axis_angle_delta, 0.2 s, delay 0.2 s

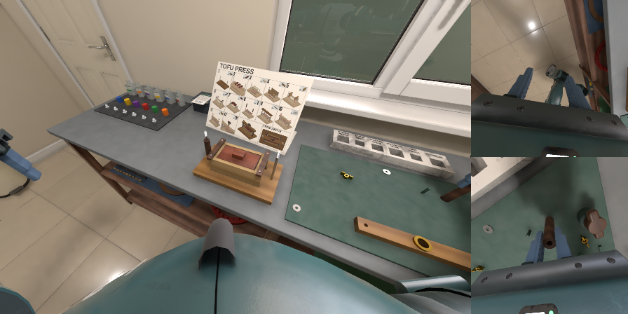R 311 -714 87, 1 0 -100, -69 -72 -1, 20. L 328 429 218, -1 -1 -100, 42 -91 0, 60. Base. Camera 109 -6 478, 69 -6 -72, -8 -100 0

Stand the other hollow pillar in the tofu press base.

right position: 0.0 0.1 1.5; rotation: 0.51 0.25 0.82 0.1; gripper: 0.0
base: 0.0 0.0 0.0
